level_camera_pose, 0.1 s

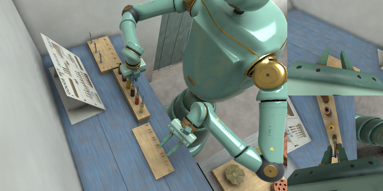R 1 866 622, 2 100 2, 90 -3 44, 20. L 142 849 272, -61 60 -52, -65 -1 76, 36. Base. Camera 1814, 5 85 52, 100 -6 0
R500716406502600502590497544020 L536712318439560448435499576036 B500500500

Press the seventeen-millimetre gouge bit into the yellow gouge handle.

R499716407
